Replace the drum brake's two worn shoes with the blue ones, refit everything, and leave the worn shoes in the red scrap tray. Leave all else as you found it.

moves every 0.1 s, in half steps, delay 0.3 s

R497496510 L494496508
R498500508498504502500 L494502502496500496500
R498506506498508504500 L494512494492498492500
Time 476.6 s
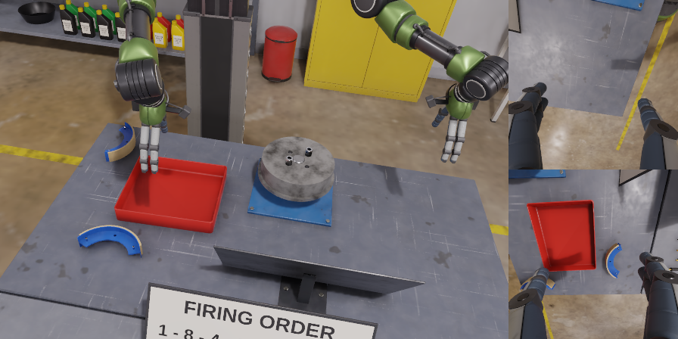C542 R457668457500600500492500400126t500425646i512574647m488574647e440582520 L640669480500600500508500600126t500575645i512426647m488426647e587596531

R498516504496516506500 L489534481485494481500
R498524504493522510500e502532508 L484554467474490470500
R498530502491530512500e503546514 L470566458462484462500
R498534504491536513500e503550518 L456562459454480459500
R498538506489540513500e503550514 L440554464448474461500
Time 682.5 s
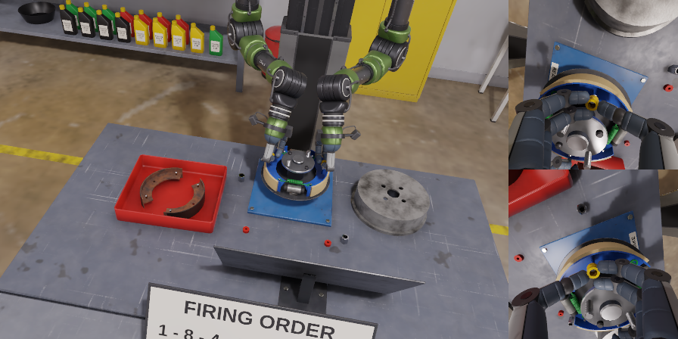C542 R532710501503600506541494591007t500487629i512513631m488507630e507657594 L569710495499600506509506401006t500513629i512487631m488494630e622657577

R504520501 L500520500
R502520502 L500520502
R500520502 L500520502
R500520502 L500522502
R500520502 L500520502
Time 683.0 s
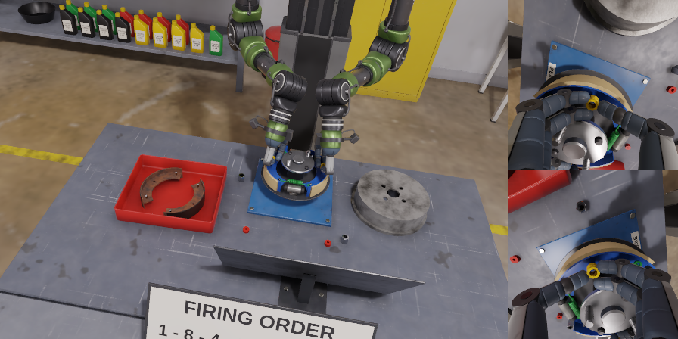C542 R533713500503600506541494591007t500487629i512513631m488507630e508657594 L569713495499600506509506401006t500513629i512487631m488494630e622657576

R500514502 L502514502
hold
R500502502
hold
hold
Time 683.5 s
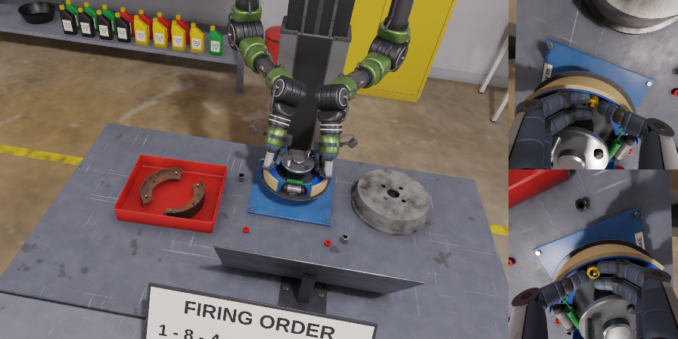C542 R533717500503600506541494591007t500487629i512513631m488507630e508657594 L569717495499600506509506401006t500513629i512487631m488494630e622657576

L500502502
hold
hold
Rt500501500i500498499 Li500502499
Rt500501500i500499500 Li500501500
Rt500499500i500501500m500501500 Lt500501500i500499500m500499500
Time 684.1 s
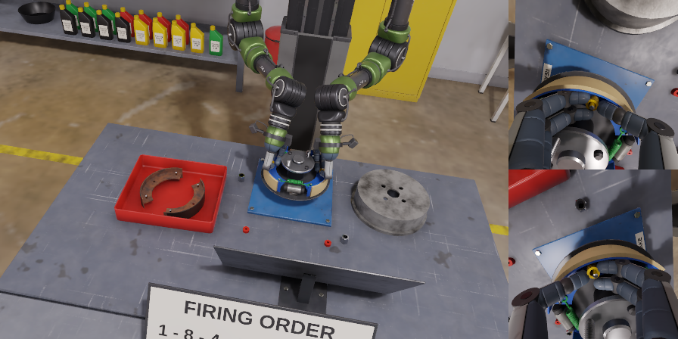C542 R533717500503600505541494591006t500487628i512513631m488507630e508657594 L569717495499600506509506401005t500513629i512487631m488494630e622657576

Rt500497500i500502500m500503500 Lt500503500i500497500m500497500
Rt500496500i500503500m500504500 Lt500504500i500496500m500496500
Rt500497500m500503500
Lt500504501i500498500
Li500498500
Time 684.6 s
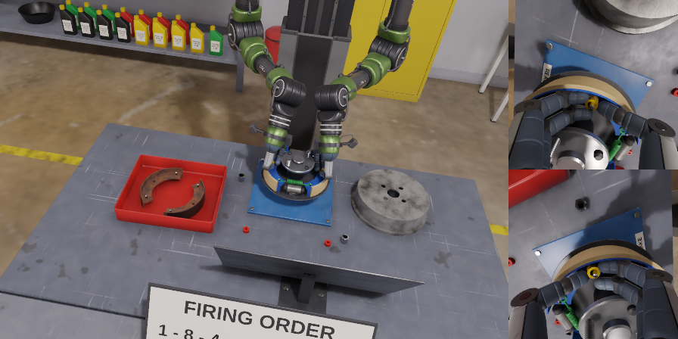C542 R533717500503600505541494591008t500486628i512515632m488508630e508657594 L569717495499600506509506401007t500514628i512486632m488493630e622657576

R500494502t500498501 L502496502t500504501
R500476502i500501499 L502476502
R499454496t500493501i500505499m500507500 L504456497t500508502i500494500m500492500
R491438479t500495500m500510500 L503438477t500508501m500489500
R481434452m500509501 L504434449498500500500t500503500i500497499
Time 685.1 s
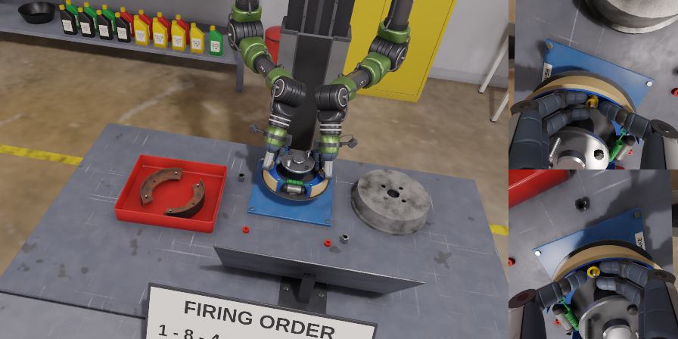C542 R533717500503600506541494591014t500483628i512517632m488511630e508657594 L569717495499600506509506401014t500517628i512483631m488490630e622657576

R465450414498500500500t500499500 L504450408
R454472384498498500500 L505472374
R445490365 L508490353498502498500t500499500
R444504361498498502500 L509502349
R445528369 L508526357496502499500
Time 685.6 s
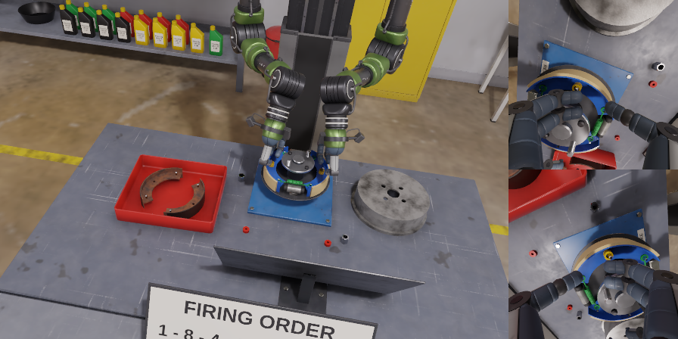C542 R529706491503600505541494591026t500478629i512522631m488521631e510657588 L570706485498600505509505401027t500523629i512478631m488479630e619657572

R452554384496498503500 L509552371
R462586413 L507586402
R474604439 L504602433
R485598466 L502598461
R491576481 L501576480496502501500
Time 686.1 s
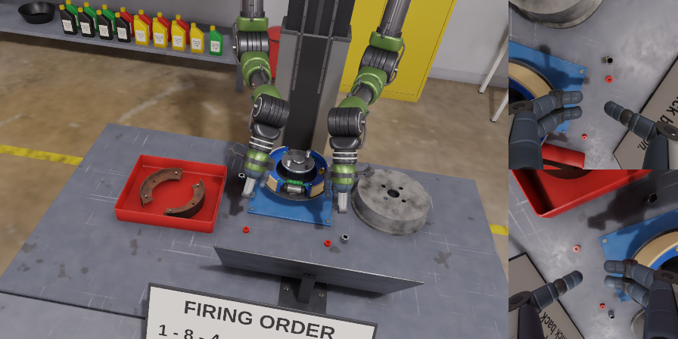C542 R519709464502600505540494592027t500478629i512522631m488521631e513654564 L571709456499600505508505400027t500523629i512479630m488479630e608654549

R497546492 L501546492
L502522500
R502506502
R500500502498500500500
R500500502 L500500502
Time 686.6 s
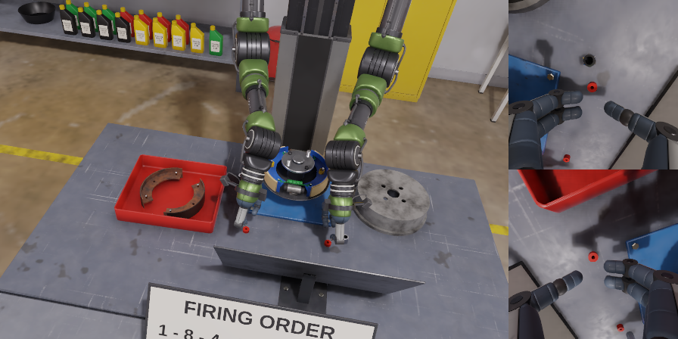C542 R515728455502600504539495592027t500478629i512522631m488521631e513650553 L572728446499600504507504400027t500523629i512479630m488479630e604650539

hold
hold
hold
R501502504 L500502502
R501518504 L499518504
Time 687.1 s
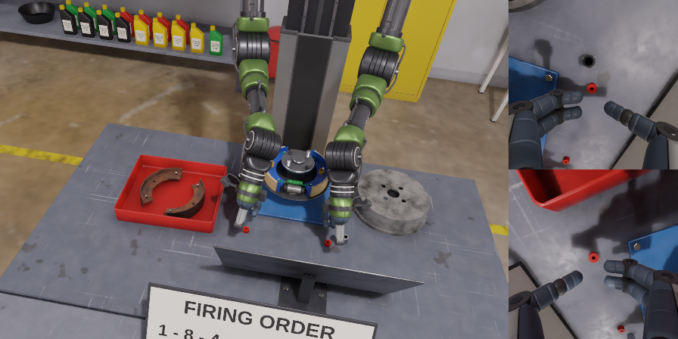C542 R515728455502600503539496592027t500478629i512522631m488521631e513650553 L572728446499600503507503400027t500523629i512479630m488479630e604650539

R499538504 L499538506
R499554504 L499554506
R499558504 L501558504
R501550504 L500550502
R500536502 L500536502
R502518502 L500518502
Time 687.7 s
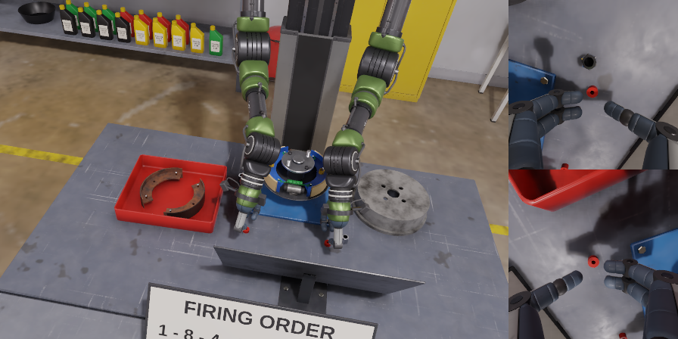C542 R515733455502600503539496592027t500478629i512522631m488521631e513650551 L572733446499600503507503400027t500523629i512479630m488479630e603649537

R501508504
Rt500499501
Rt500503501i500496500m500496500 Lt500497501i500504500m500504500
Rt500504501i500495500m500495500 Lt500496501i500505500m500505500
Rt500504501i500495500m500495500 Lt500496500i500505500
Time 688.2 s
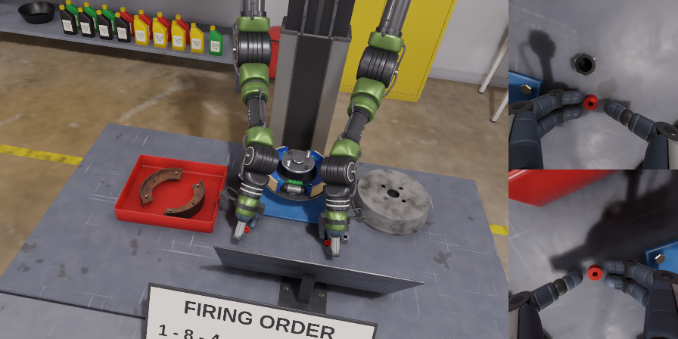C542 R515741455502600503539496592026t500478629i512522631m488521631e513648548 L571741446499600503507503400027t500522629i512479630m488479630e602648534

Rt500504501i500495500m500495500 Lt500495500i500505500m500505500
Rt500504501i500495500m500495500 Lt500495500i500505500m500505500
Rt500505500i500495500m500495500 Li500505500m500505500
Rt500505500i500495500m500495500 Lt500496501i500505500m500505500
Rt500499500i500500499m500495500 Lt500501501i500499500m500505500
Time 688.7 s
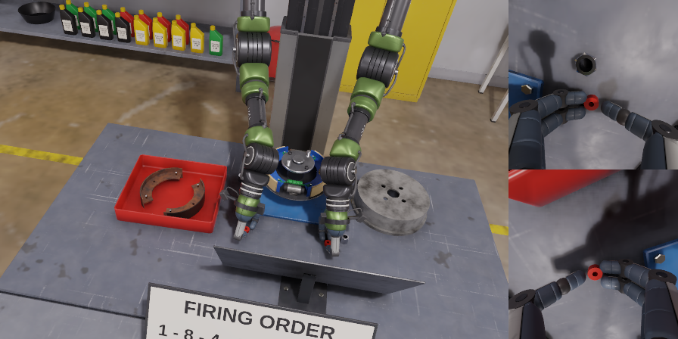C542 R515741455502600503539497592017t500482629i512516631m488516631e513648548 L571741446499600503507503400017t500518629i512484630m488484630e602648534

Rt500501499i500498498m500499499 Li500499499m500505500
Rt500503498i500497498m500498498 Lt500498499i500503498m500501499
Rt500505498i500496499 Lt500495497i500505498m500501498
Lm500501498
hold
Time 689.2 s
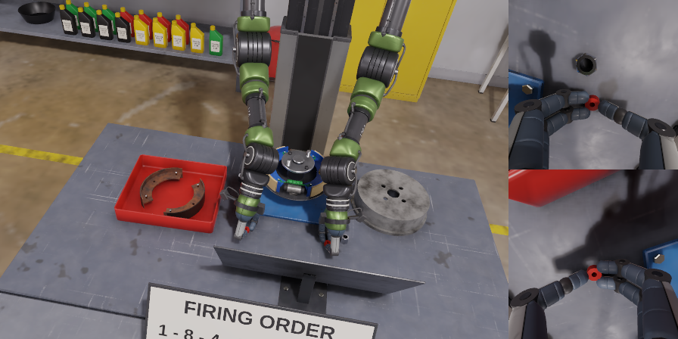C542 R515741455502600503539497592010t500485629i512513631m488511631e513648548 L572741446499600503507503400010t500515630i512486631m488490631e602648534

Rt500503499 Lt500496499m500502499
hold
hold
R500484502 L500484502
R501464504 L500464502
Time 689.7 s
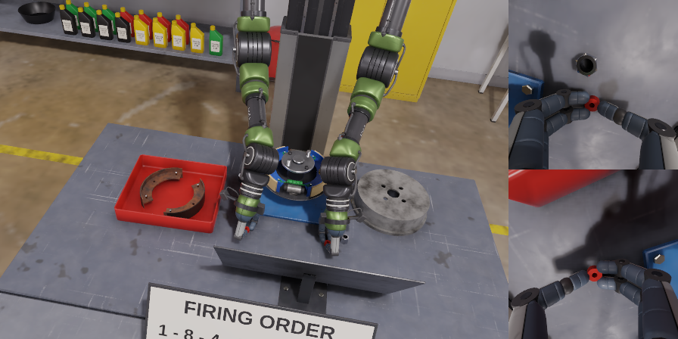C542 R515741455502600503539496592009t500486629i512513631m488512631e513648548 L572741446499600503507503400009t500514628i512487631m488489630e602648534

R503438508 L501438506
R504416514 L500416514
R508392523 L500392524
R511378535 L500378536
R521380557 L497380561
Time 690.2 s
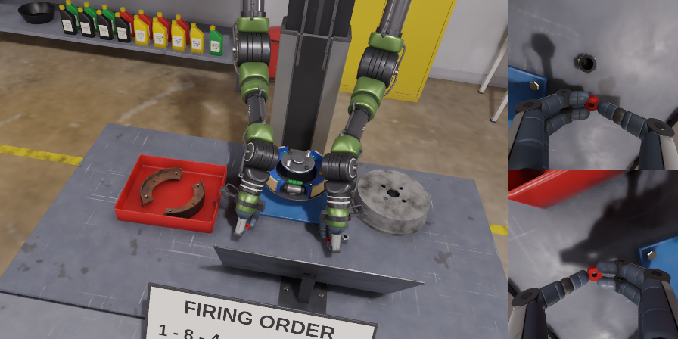C542 R515737456502600503539496592009t500486629i512513631m488512631e513649551 L572737446499600503507503400009t500513629i512486631m488489631e603649537

R531394580 L497394585
R540424605 L495424612
R545450623 L496450630
R549470634 L496472642
R549480636 L494480645
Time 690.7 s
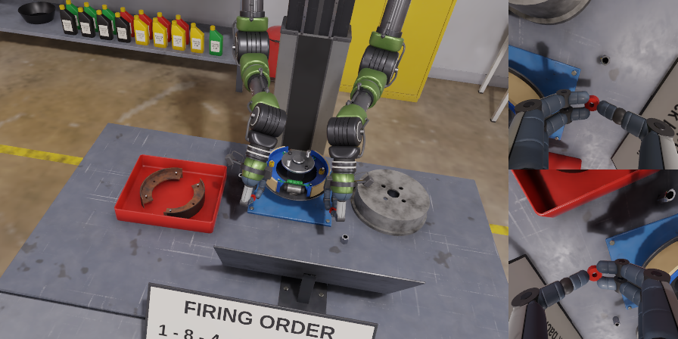C542 R518713464502600503539497592009t500486629i512513631m488512631e513654565 L571713455499600503507503400008t500513629i512486631m488489631e608654550

R548488626 L495488636
R541498611 L496496620
R530514574 L498514581
R517530542 L498530543
R506528515 L500530514
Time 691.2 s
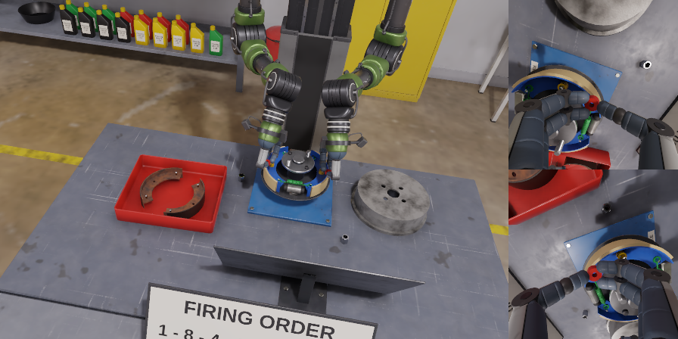C542 R527706489502600502539497592009t500486629i512513631m488512631e510657588 L570706481499600502507502400008t500513629i512486631m488489631e618657571

R501520504 L499520504
hold
R500502502
hold
Lt500498499i500505497m500503498
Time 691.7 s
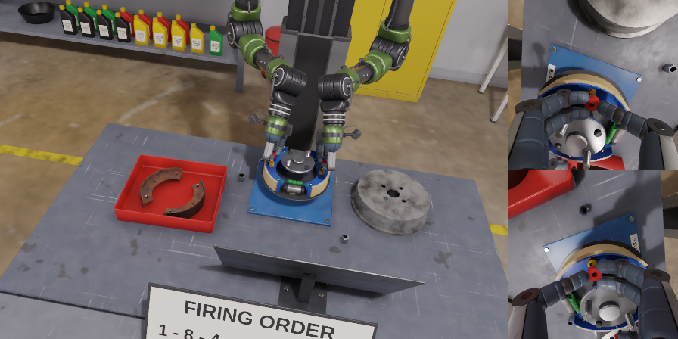C542 R532709501502600503539497592009t500486629i512513631m488512631e507657596 L570709495499600503507503400008t500513629i512486631m488489631e623657578

hold
hold
hold
R500504502 L500504500
R500508502i500496497m500497498 L500508502
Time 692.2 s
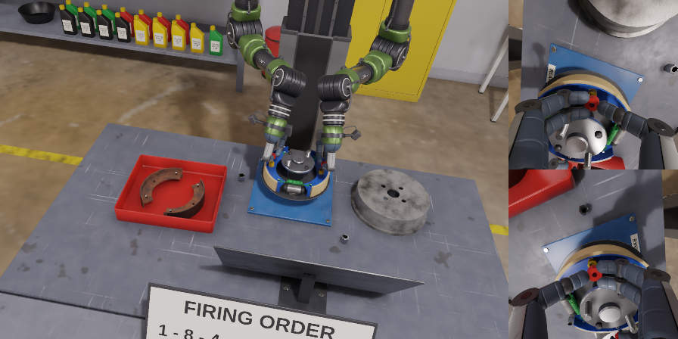C542 R532710501502600503539496592009t500486629i512513631m488512631e507657596 L570710495499600503507503400009t500514629i512487631m488489630e623657578

R500514502 L500514502
R500516500 L498514502
R500516500 L498516502
R500514500 L500516502
R500510502
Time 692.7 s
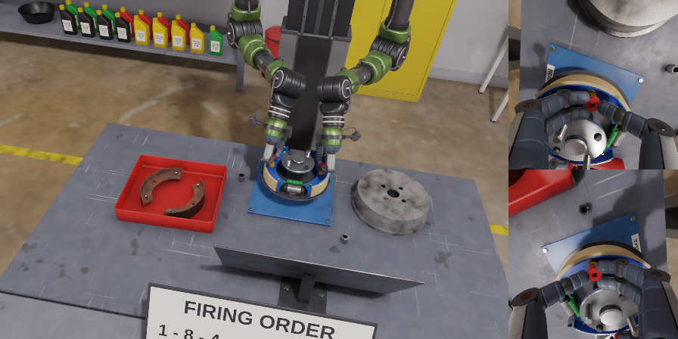C542 R532711501502600503539496592009t500486629i512513631m488511630e507657596 L570711495499600503507503400009t500514629i512487631m488489630e623657578

hold
Rt500501500i500497499m500498499
L500500502
Rm500497499
hold
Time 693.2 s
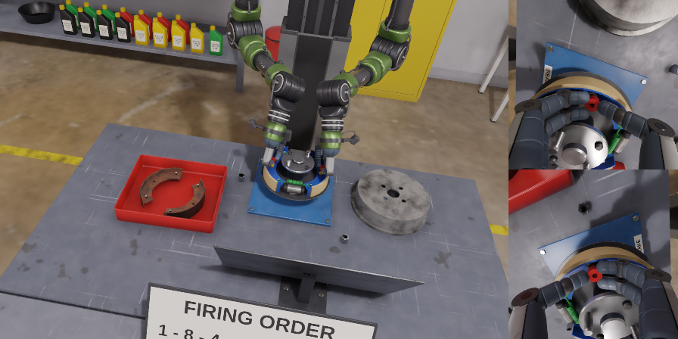C542 R532714501502600503539496592009t500486629i512513630m488512630e507657596 L570714495499600503507503400009t500514629i512487631m488489630e623657577

Ri500498499m500499499 Lt500499500i500503499m500501500
Rt500500499i500500499m500500499 Lt500499500i500501500m500501500
Rt500498500i500502500m500502500 Lt500502500i500498500m500498500
Rt500497500i500503500m500503500 Lt500503500i500497500m500497500
Rt500496500i500504500m500504500 Lt500504500i500496500m500496500
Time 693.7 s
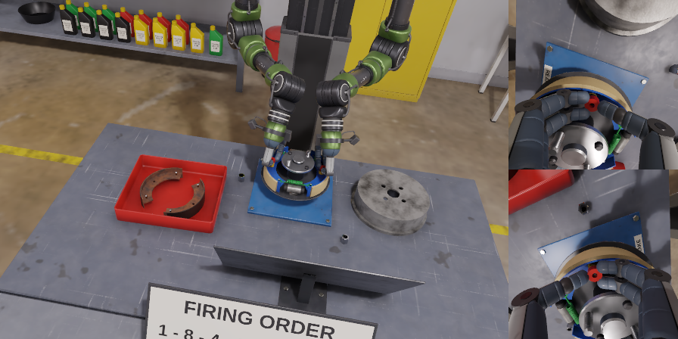C542 R532714501502600503539496592010t500486629i512513631m488512631e507657596 L570714495499600503507503400009t500514629i512487631m488489630e623657578

hold
Rm500503500 Lm500496500
hold
R500494502 L500494502
R500484502 L500482500
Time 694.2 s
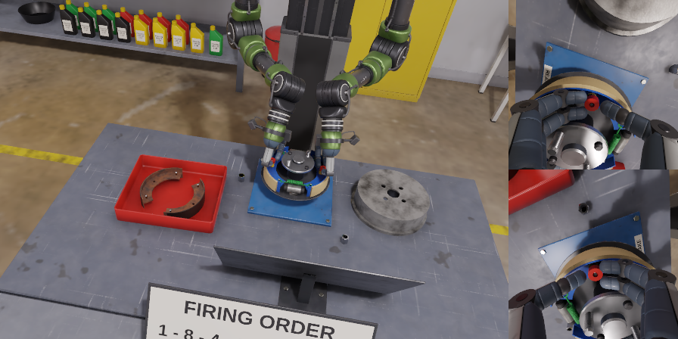C542 R532714501502600503539496592017t500482629i512517631m488516631e507657596 L570714495499600503507503400017t500518629i512483631m488485631e623657578

R499478496498500500500 L501478496498500500500
R496482486494500503500 L502480486496500501500
R495494483494500503500 L501494482494500499500
R496506486 L500506484
R497514494 L501514492
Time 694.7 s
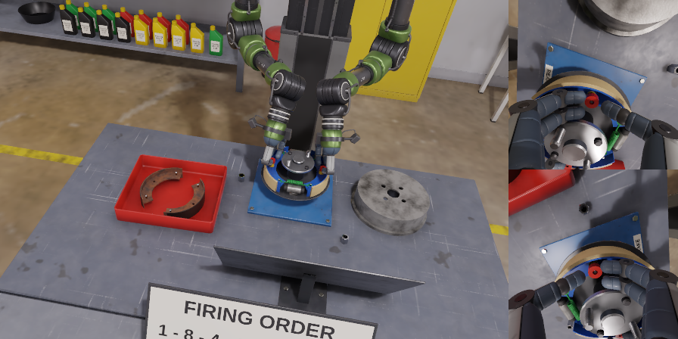C542 R532712500502600503539496592019t500481629i512518631m488518631e507657596 L570712494499600503507503400019t500519629i512482631m488482631e623657578

R498518500498500500500 L502518498
R500520502 L500520502
R500524502 L500524502
R500524502 L502526502m500499502
R498522500i500502504 Li500498503m500498503
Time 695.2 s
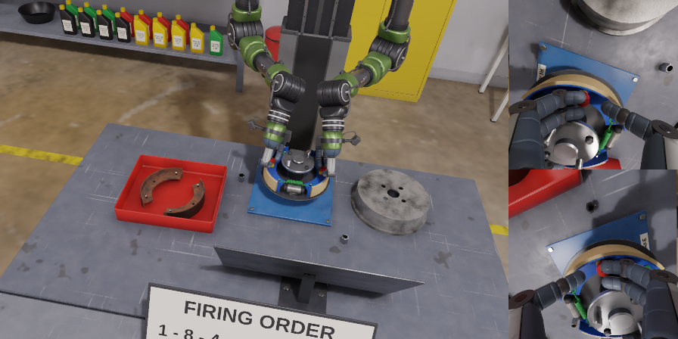C542 R531713498501600501539499592019t500481629i512517630m488518631e507657594 L570713491499600500507500400019t500519629i512482630m488482630e622657577

R498520498i500503505 L502522498i500497504m500497504
Ri500504506m500503503 Li500497505m500496505
Ri500505507m500504504 Li500496506m500495505
Ri500506508 Lm500495506
R498516498t500501500i500503506m500502503 L502518498t500499500i500498505m500498505
R498504498i500503504m500501502 L502504498t500498499i500498503m500498503
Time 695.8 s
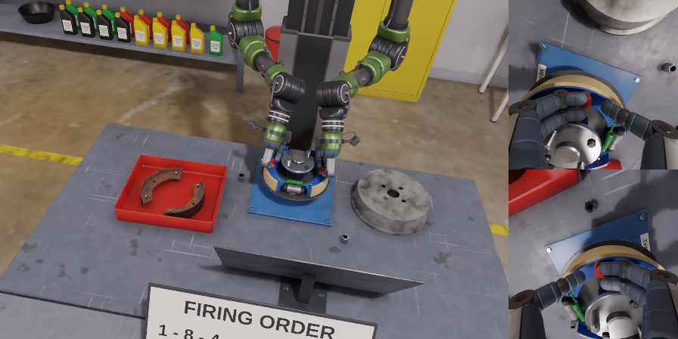C542 R531714498501600500539500592017t500481629i512516627m488516628e507657594 L570714492499600500507500400017t500519630i512484627m488484628e622657576

R498490498500502500500t500504499i500501503m500499501 L502490498500498500500t500496498i500500502m500500502
R498482500502510500500t500504498i500500502 L502484500502490500500t500496498i500500501m500501501
R501480504504518497500m500498500 L501482504504480501500t500501501i500500502m500500502
R503482508506524497500t500498501i500500501m500499500 L499482508504474501500i500500501m500499501
R504488512506526497500t500497502m500501500 L498488512506474501500
R503494510504520497500 L500492510504482501500
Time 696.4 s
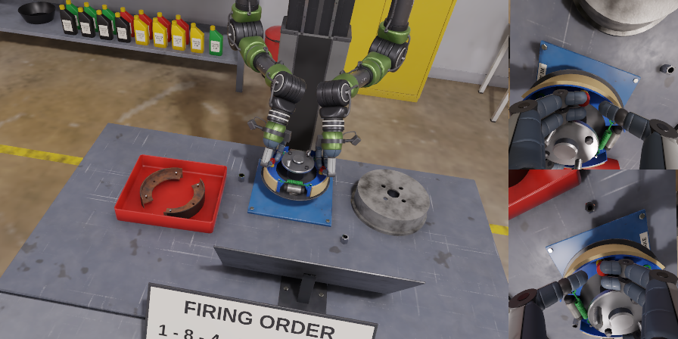C542 R531712498501600501542499591014t500485628i512517630m488516630e507658594 L570712491499600501510501401014t500515628i512484629m488484630e622658576

L499496504504490499500
R500498502502504500500
L500500500500498500500
hold
R500500502
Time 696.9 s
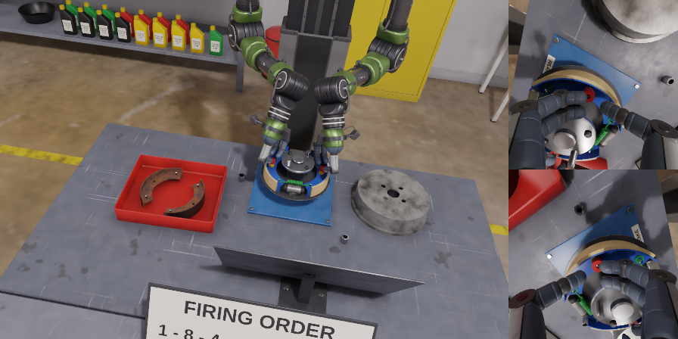C542 R532710499503600504554495584017t500483629i512517631m488517630e508657592 L569710493498600504524505403017t500517630i512483630m488483631e621657575

hold
hold
hold
hold
R503510510 L497510509
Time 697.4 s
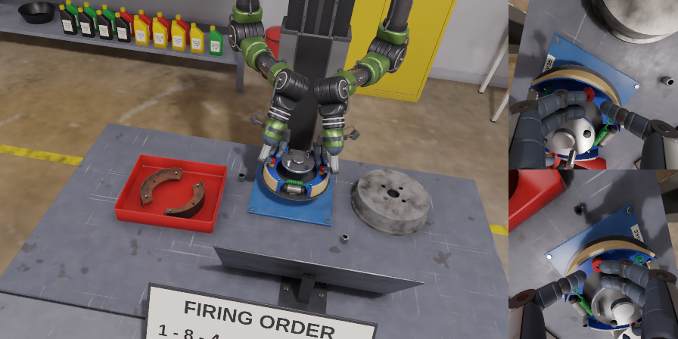C542 R532710499503600504555495584017t500483629i512517631m488517630e508657592 L569710493498600504525505403017t500517630i512483630m488483631e621657574

R508522515 L496522517
R508528515 L499528518
R505524509 L500526512
R501518504m500500501 L501522506
R498512500 L500514500
L502506500
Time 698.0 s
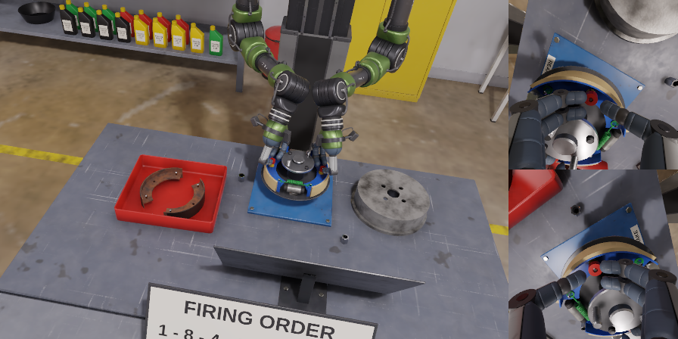C542 R532713501503600505554495584017t500483629i512517631m488517630e508657593 L569713494498600504525505403017t500517630i512483630m488484630e621657575

R498504502
L502502502
Rt500503501i500496500m500495500 Lt500497501i500504500m500504500
Rt500504501i500495500 Lt500496501i500505500m500505500
Rt500499501i500495500m500494500 Lt500498501i500505500m500505500
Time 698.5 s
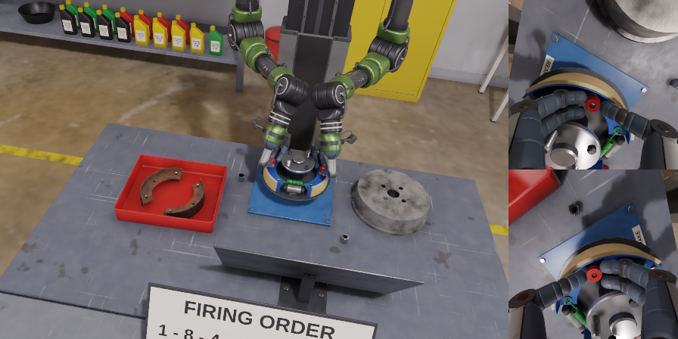C542 R532716501503600504554495584016t500483629i512517631m488517631e508657593 L569716495498600504525505403016t500516629i512483630m488483631e622657575

Ri500500499m500494500 Lt500502500i500499500m500506500
Ri500500499m500494499 Lm500506500
Rm500494499 Lm500506499
Rt500501500i500499500m500499499 Lm500506499
Rt500504499i500497499m500497498 Lt500499499i500502499m500502498
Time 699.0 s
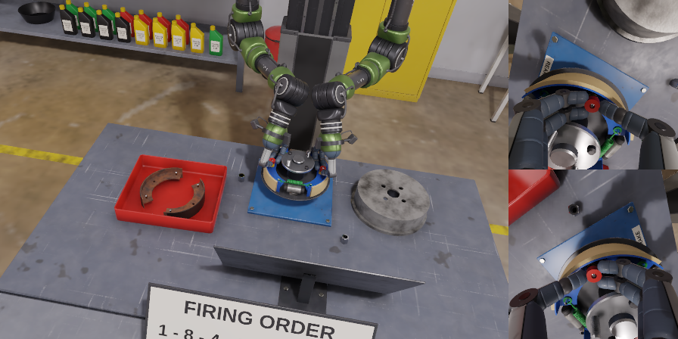C542 R532716501503600504554495584011t500484629i512514631m488511632e508657593 L569716495498600504525505403011t500515629i512485631m488488631e622657575

Rt500506497i500495498m500495497 Lt500496498i500504498m500503497
Rt500507496i500494497m500494496 Lt500493496i500506497m500505496
Ri500494497
Rm500495497
Rm500495498 Lt500495498
Li500505498
